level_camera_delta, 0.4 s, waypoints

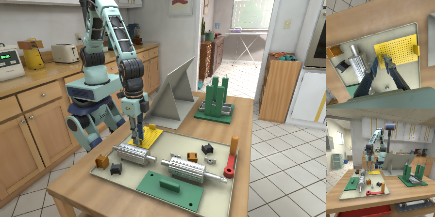R -112 437 626, -1 100 0, 41 0 91, 23. Base. Camera 487, -1 44 90, 100 3 0

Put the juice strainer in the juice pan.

R500504500500500500477 B500500500
